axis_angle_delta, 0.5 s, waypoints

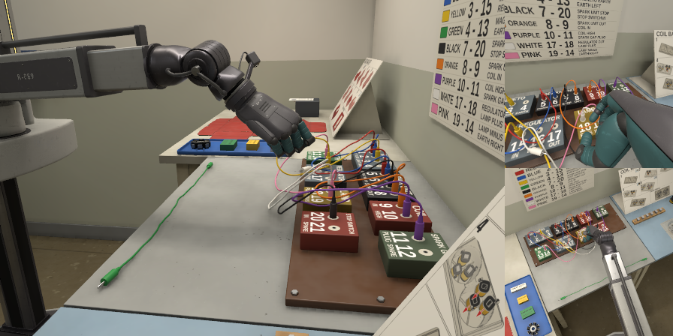R 779 -36 124, 24 51 -83, 84 -54 -8, 6, tips 17 30 104, 18 66 105, 6 36 87, -9 32 79, -18 33 70. Base. Camera 848 -754 314, -20 93 -30, 98 20 -2

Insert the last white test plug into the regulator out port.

position: 9.7 17.1 -1.0; rotation: -0.68 0.43 -0.60 25.0; gripper: 0.4; thumb: 0.0 0.1 0.0; index: 0.0 -0.1 0.0; middle: 0.0 -0.1 0.0; ring: 0.0 -0.1 -0.1; little: 0.1 0.0 0.0
